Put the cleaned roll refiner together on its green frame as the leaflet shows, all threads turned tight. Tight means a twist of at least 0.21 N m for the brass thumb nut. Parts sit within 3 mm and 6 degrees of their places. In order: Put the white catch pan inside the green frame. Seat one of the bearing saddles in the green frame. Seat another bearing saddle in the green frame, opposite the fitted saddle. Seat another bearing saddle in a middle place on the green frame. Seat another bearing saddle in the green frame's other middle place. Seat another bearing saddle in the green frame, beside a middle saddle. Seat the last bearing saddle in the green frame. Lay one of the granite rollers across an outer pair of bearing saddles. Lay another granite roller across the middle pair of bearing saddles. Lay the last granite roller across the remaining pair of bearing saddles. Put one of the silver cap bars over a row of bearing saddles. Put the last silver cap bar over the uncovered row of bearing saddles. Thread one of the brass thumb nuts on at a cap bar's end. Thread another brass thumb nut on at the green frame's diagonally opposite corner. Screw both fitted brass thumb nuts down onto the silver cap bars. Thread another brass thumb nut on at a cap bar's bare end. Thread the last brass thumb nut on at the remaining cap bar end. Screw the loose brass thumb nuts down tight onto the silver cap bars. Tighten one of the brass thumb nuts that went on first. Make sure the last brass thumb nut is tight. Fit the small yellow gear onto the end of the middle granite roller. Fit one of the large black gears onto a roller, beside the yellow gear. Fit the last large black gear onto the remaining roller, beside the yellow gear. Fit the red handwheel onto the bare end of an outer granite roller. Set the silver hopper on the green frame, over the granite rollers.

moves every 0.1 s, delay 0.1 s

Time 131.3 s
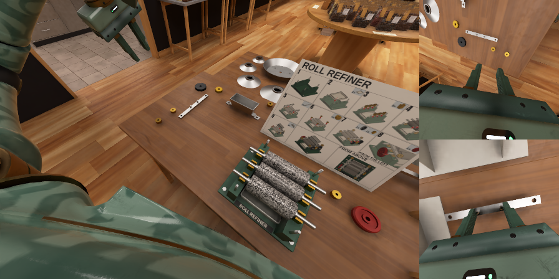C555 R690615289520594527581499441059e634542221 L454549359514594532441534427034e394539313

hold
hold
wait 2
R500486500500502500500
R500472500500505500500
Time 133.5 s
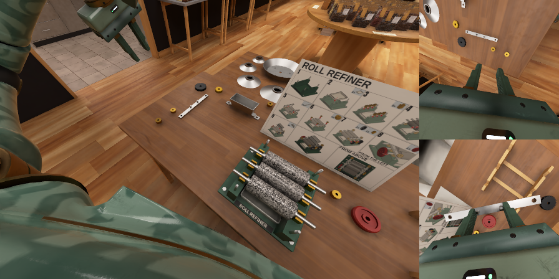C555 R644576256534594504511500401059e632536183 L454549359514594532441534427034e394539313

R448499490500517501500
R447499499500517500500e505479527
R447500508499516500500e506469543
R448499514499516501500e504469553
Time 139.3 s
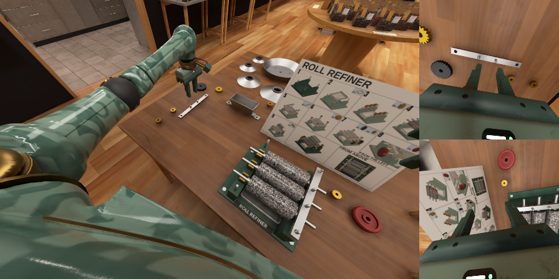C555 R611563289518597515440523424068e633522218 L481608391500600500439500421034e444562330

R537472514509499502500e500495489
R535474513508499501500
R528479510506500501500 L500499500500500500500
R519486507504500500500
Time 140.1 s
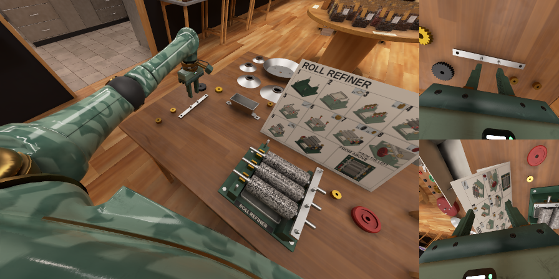C555 R634547297514594531440533427068e633520213 L482610392500600500439500421034e446562330

R500500500
hold
hold
L499509498500499500540
L498520497500498500540
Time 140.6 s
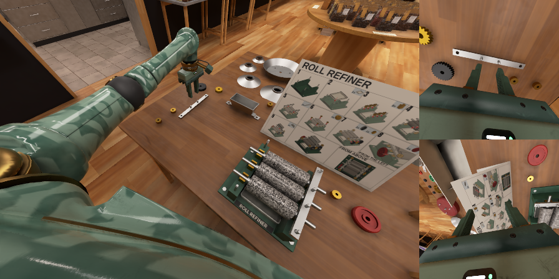C555 R634547297514594531440533427068e633520213 L482610392500600500439500421034e446562330

L498526498500499500524
L499527499
R500499499 L500523499500500500500
L500517500
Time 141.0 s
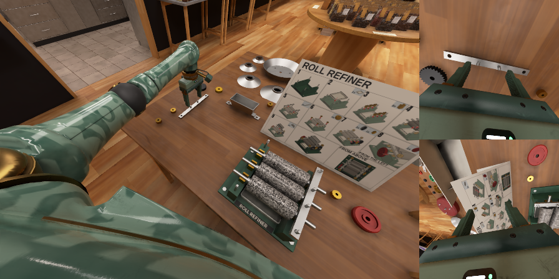C555 R634547297514594531440533427068e633520213 L482620391500600500440500420078e447566328

L500509500
hold
hold
hold
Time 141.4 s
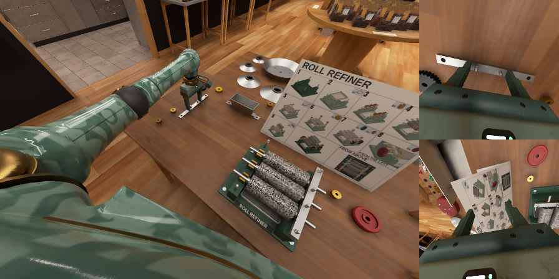C555 R634547297514594531440533427068e633520213 L482625391500600500440500420078e448567328

L500499500500500500460
L500499500500500500460
L500499499500500500460
L500499499500500500490
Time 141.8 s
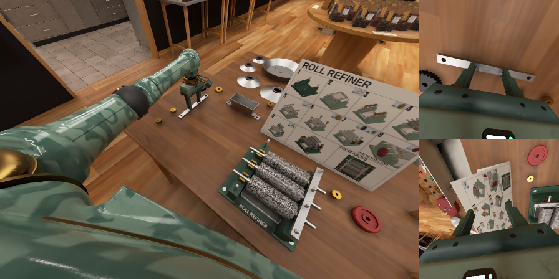C555 R634547297514594531440533427068e633520213 L482625391500600500441500420060e448567328

L500498499500500500490
L500494500500500500490
L499487500
L499481499
L500480499
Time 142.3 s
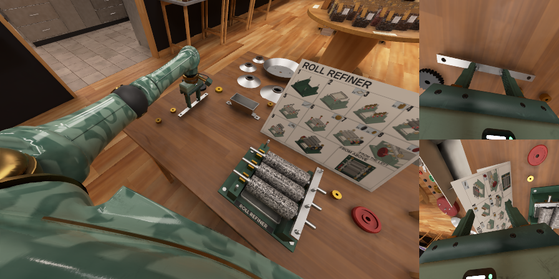C555 R634547297514594531440533427068e633520213 L482622391500600499441499420060e447567328

L500485500
hold
hold
L500498499
hold
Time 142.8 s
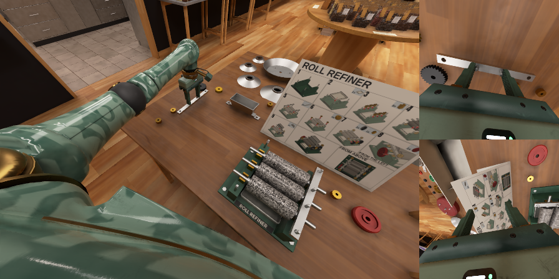C555 R634547297514594531440533427068e633520213 L482618391500600499441499420060e446565328

L501498498
L505495489
L511492479
L517490468
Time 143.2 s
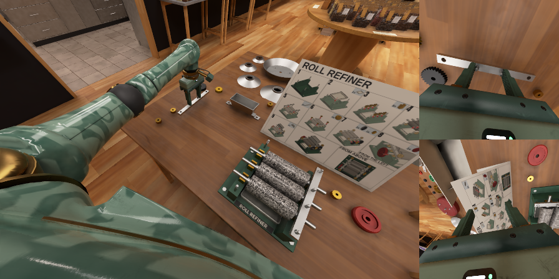C555 R634547297514594531440533427068e633520213 L483617388500600500441500420060e445566328

L521488461
L523487457500501500500
L524487455
L525486454499501500500
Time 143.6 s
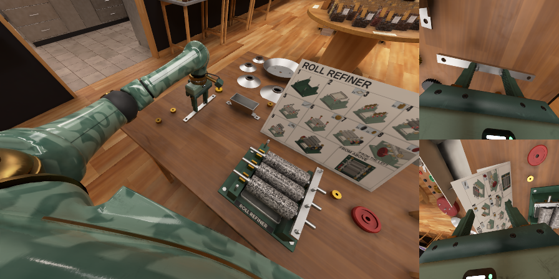C555 R634547297514594531440533427068e633520213 L493612372500600501440501420060e439570326

L525486455
L525486455499501500500
L525486455
L525486455500501499500
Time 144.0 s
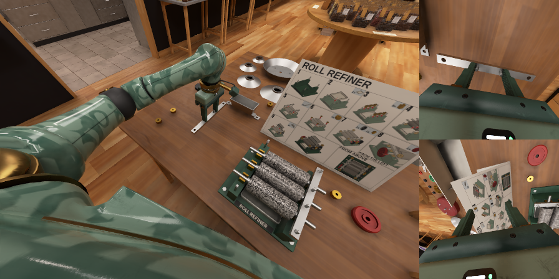C555 R634547297514594531440533427068e633520213 L504606353499600501439500420060e438568327

L525486455
L525486455499501500500
L525485455499501500500e523490504
L525485455500501500500
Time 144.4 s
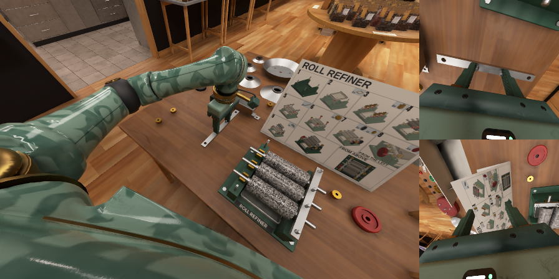C555 R634547297514594531440533427068e633520213 L515601334500600501439500421060e444563329

L525486455
L525486455500501500500
L525486455
L524486457e535486497
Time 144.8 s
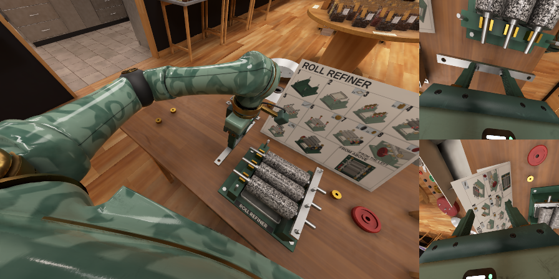C555 R634547297514594531440533427068e633520213 L526595314500600501438501422060e456557330

L522487460
L516491469
L510496480
L505500491
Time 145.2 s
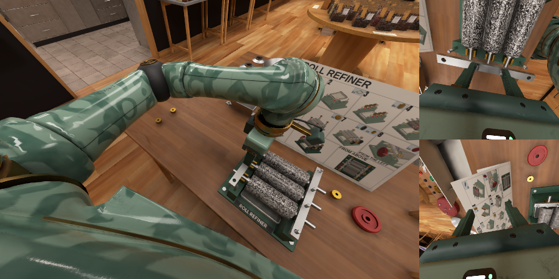C555 R634547297514594531440533427068e633520213 L535591299500600501438501422060e470551329

L501502497
L500501499500501500500
hold
hold
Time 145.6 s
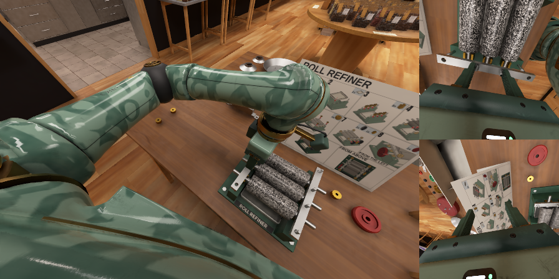C555 R634547297514594531440533427068e633520213 L536592298500600501437501422060e472552328

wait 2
L501500501500499500500
L502501502499498500500
L502502502
L501501501
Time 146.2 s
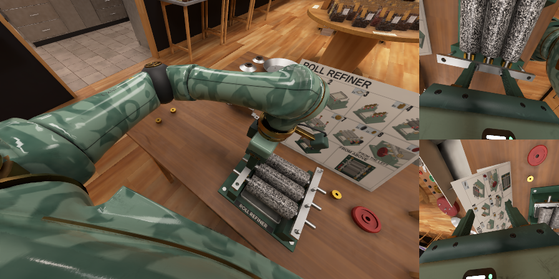C555 R634547297514594531440533427068e633520213 L536593298500600500438500421060e472552328

L500501500
L500501499
L500503499
L500503500
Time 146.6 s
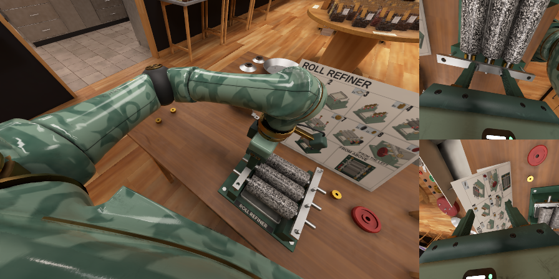C555 R634547297514594531440533427068e633520213 L537594299500600500438500421060e472553327

L500501500
hold
hold
L499504499
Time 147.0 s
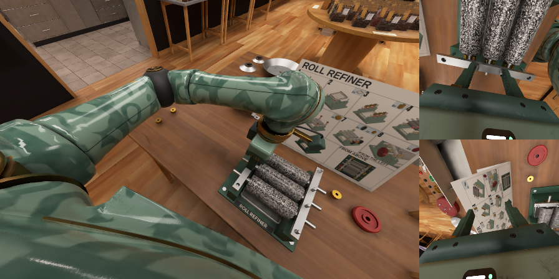C555 R634547297514594531440533427068e633520213 L537596299500600500438500421060e472554327

L499509499
L499511499e498514497
L500509500
L500504500
